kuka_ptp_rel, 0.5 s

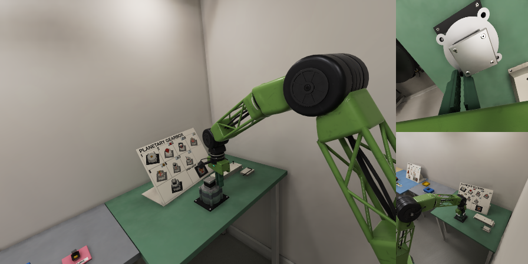R joints -7 24 97 0 59 -87, 795 92 69, 0 0 -100, 100 7 0, 8. Torso joints 268. Camera 112 462 548, 89 -38 -26, -42 -90 -11

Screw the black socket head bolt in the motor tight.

PTP_REL {A1 0.03, A2 -0.05, A3 0.16, A4 -0.01, A5 -0.20, A6 9.39}
GRIP(0.0)
